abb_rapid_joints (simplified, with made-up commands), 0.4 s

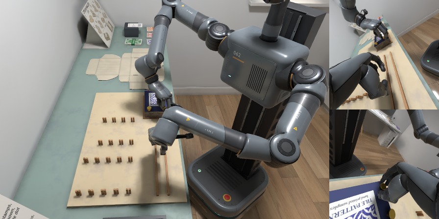R joints 74 102 -89 133 131 -52 -77, 371 -239 74, 0 0 -100, -20 98 0, 25, tips 17 26 123, 25 67 125, 6 68 125, -13 40 66. L joints 60 32 -52 87 97 -78 -53, 537 -36 79, -2 0 -100, 36 93 -1, 12, tips 17 -26 107, 26 -67 109, 6 -44 74, -13 -40 67. Torso joints 558. Base. Camera 924 459 814, -48 -59 -65, -80 60 3
T_ROB_R: MoveAbsJ [74.2,102.2,-89.3,132.6,130.6,-52.0,-77.2], v10, fine, tool0;
T_ROB_R: g_MoveTo 24.6;
T_ROB_R: Set_thumb [16.7,26.4,123.5];
T_ROB_R: Set_index [25.4,67.5,124.6];
T_ROB_R: Set_middle [5.6,67.6,124.8];
T_ROB_R: Set_ring [-13.1,40.1,65.5];
T_ROB_L: MoveAbsJ [60.1,31.5,-51.7,87.0,96.6,-77.9,-53.2], v10, fine, tool0;
T_ROB_L: g_MoveTo 12.4;
T_ROB_L: Set_thumb [16.7,-26.2,107.3];
T_ROB_L: Set_index [25.8,-66.7,108.8];
T_ROB_L: Set_middle [5.6,-43.6,74.4];
T_ROB_L: Set_ring [-13.1,-40.2,66.6];
Set_torso [557.5];
Set_base [0.0,0.0,0.0];

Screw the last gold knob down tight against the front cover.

T_ROB_R: MoveAbsJ [79.4,84.8,-89.7,122.5,129.0,-79.7,-109.3], v200, fine, tool0;
T_ROB_R: g_MoveTo 25.0;
T_ROB_R: Set_thumb [16.8,26.5,123.5];
T_ROB_R: Set_index [25.3,67.4,124.6];
T_ROB_R: Set_ring [-13.2,40.3,66.0];
T_ROB_L: MoveAbsJ [60.1,31.5,-51.7,86.9,96.7,-78.0,-53.3], v10, fine, tool0;
T_ROB_L: Set_thumb [16.8,-25.6,107.3];
T_ROB_L: Set_index [25.3,-66.8,108.7];
T_ROB_L: Set_middle [5.6,-43.6,74.5];
T_ROB_L: Set_ring [-13.2,-40.4,66.3];
